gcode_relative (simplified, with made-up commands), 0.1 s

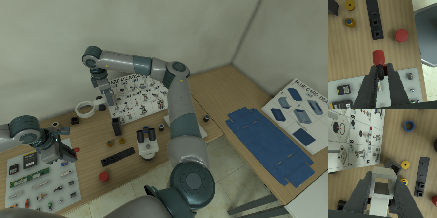R 644 -264 270, -2 -7 -100, -97 22 0, 40. L 492 3 204, -3 -18 -98, -98 21 -1, 19. Base. Camera 52 -89 909, 46 -44 -77, -62 -78 8

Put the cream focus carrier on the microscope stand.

T1 G91 G1 X0.1 Y-1.1 Z-0.3 A0.0 B0.0 C0.0 S30.4
T2 G91 G1 X0.1 Y-1.0 Z0.0 A0.1 B0.0 C0.0 S0.0
M100 (base) 6.5 -21.8 -1.5
